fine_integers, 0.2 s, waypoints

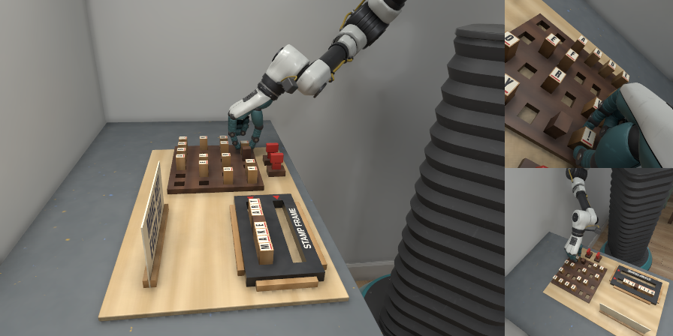R 336 -525 47, 0 0 -100, 72 -70 0, 9, tips 15 29 124, 15 63 126, 6 44 74, -10 40 66, -21 39 60. Base. Camera 968 -14 387, -71 -54 -45, -62 79 3
33580,-52464,4714,28948,12192,-16,928,1473,2925,12446,1518,6313,12578,622,4393,7399,-979,4024,6591,-2113,3888,5956,0,0,0

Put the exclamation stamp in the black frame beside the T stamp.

33567,-52452,4773,28947,12192,-14,0,1578,3991,12190,1724,5189,12225,623,4392,7099,-979,4024,6293,-2065,3889,5701,-6,13,13
